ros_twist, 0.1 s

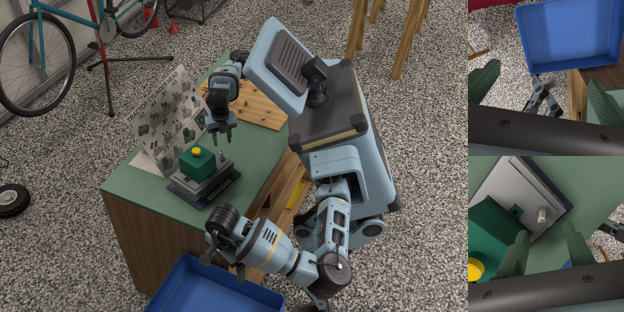R 430 -85 184, 0 0 -100, -94 -35 0, 44. L 374 512 257, 0 0 -100, 70 -72 0, 110. Base. Camera 277 1221 1399, 6 -71 -70, -100 -5 -4

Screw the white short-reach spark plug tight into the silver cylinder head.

right_twist: {linear: {x: -0.140, y: -0.062, z: 0.154}, angular: {x: 0.00, y: 0.00, z: 0.00}}
right_gripper: {position: 0.060}
left_twist: {linear: {x: 0.000, y: 0.000, z: 0.000}, angular: {x: 0.00, y: 0.00, z: 0.00}}
left_gripper: {position: 0.110}
cmd_vel: {linear: {x: 0.000, y: 0.000}, angular: {z: 0.00}}
